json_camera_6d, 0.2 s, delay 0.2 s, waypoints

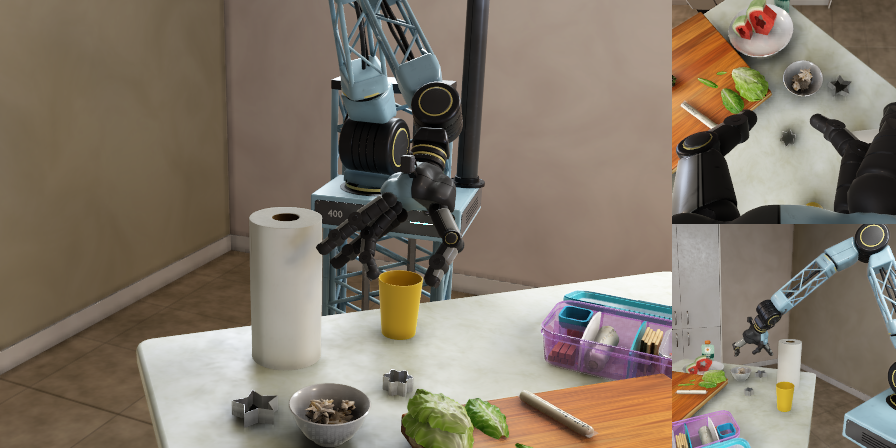R 103 70 1240, -24 91 -34, -91 -8 42, 73, tips 0 -50 176, 30 125 157, 0 47 178, -30 125 157. Camera 658, 1 -95 -30
{"arm": {"position": [0.103, 0.070, 1.240], "rotation": [-0.353, -0.407, -0.842, -0.906, -0.078, 0.417], "gripper": 0.073, "thumb": [0.000, -0.050, 0.176], "index": [0.030, 0.125, 0.157], "middle": [0.000, 0.047, 0.178], "ring": [-0.030, 0.125, 0.157]}}

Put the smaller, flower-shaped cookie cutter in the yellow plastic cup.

{"arm": {"position": [0.121, 0.139, 1.278], "rotation": [-0.457, -0.357, -0.815, -0.806, -0.221, 0.549], "gripper": 0.073, "thumb": [0.000, -0.050, 0.176], "index": [0.030, 0.124, 0.157], "middle": [0.000, 0.047, 0.178], "ring": [-0.030, 0.124, 0.157]}}
